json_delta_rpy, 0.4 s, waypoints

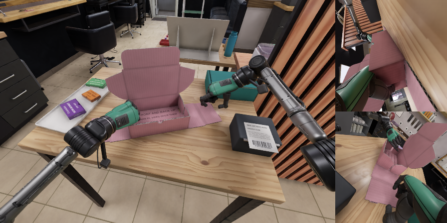R 597 -250 18, 1 10 -99, 14 99 10, 28, tips 16 17 107, 16 77 108, 6 43 74, -10 40 66, -21 39 59. L 581 86 48, 92 11 -37, -15 99 -8, 0, tips 13 -42 123, 16 -53 125, 6 -45 63, -10 -43 56, -22 -42 51. Base. Head -6 34. Camera 162 -10 433, 71 -9 -69, -10 -99 2

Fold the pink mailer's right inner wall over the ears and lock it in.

{"right": {"position": {"x": 1.1, "y": 0.0, "z": -19.3}, "rotation": {"roll": 0.0, "pitch": 0.1, "yaw": 0.0}, "thumb": {"thumb_x": 0.9, "thumb_y": -0.1, "thumb_z": 0.0}, "index": {"index_x": -0.4, "index_y": -0.2, "index_z": 0.1}, "middle": {"middle_x": 0.3, "middle_y": 0.4, "middle_z": -0.3}, "ring": {"ring_x": -0.2, "ring_y": 0.1, "ring_z": -0.4}, "little": {"little_x": 0.1, "little_y": 0.2, "little_z": -0.1}}, "left": {"position": {"x": 4.5, "y": 2.8, "z": -12.2}, "rotation": {"roll": 0.9, "pitch": -0.6, "yaw": 0.5}, "thumb": {"thumb_x": 6.3, "thumb_y": -30.5, "thumb_z": -16.2}, "index": {"index_x": 7.2, "index_y": 31.9, "index_z": -18.3}, "middle": {"middle_x": 0.0, "middle_y": 0.0, "middle_z": -0.2}, "ring": {"ring_x": -0.1, "ring_y": -0.3, "ring_z": -0.3}, "little": {"little_x": 0.7, "little_y": 0.9, "little_z": 0.9}}, "base": {"forward": -0.2, "left": -0.1, "turn_left": 0.0}, "head": {"pan": 0.4, "tilt": 0.1}}
